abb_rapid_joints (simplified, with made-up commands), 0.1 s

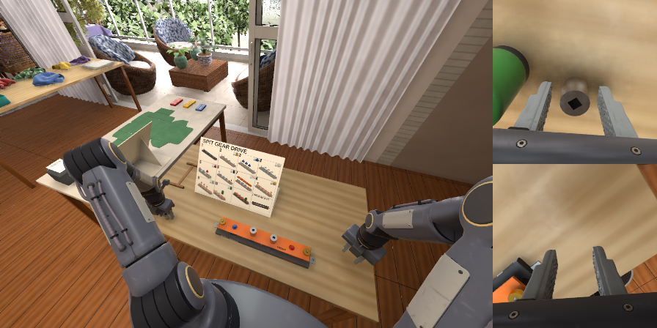R joints -15 37 -26 116 -9 27 37, 402 -238 900, 0 0 -100, -57 -82 0, 37. L joints 50 44 -4 92 -20 29 -32, 339 540 801, 0 0 -100, 6 -100 0, 48. Torso joints 579. Base. Camera 49 30 1596, 66 24 -71, 35 -94 0
T_ROB_R: MoveAbsJ [-14.8,37.3,-26.3,116.4,-9.5,27.4,37.1], v10, fine, tool0;
T_ROB_R: g_MoveTo 36.7;
T_ROB_L: MoveAbsJ [49.5,43.9,-3.5,92.5,-20.0,29.3,-31.8], v10, fine, tool0;
T_ROB_L: g_MoveTo 47.8;
Set_torso [579.3];
Set_base [0.0,0.0,0.0];

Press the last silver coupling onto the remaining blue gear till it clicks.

T_ROB_L: MoveAbsJ [49.5,43.9,-3.5,92.4,-20.0,29.3,-31.8], v10, fine, tool0;
T_ROB_L: g_MoveTo 7.8;
Set_base [-0.1,-0.1,0.0];
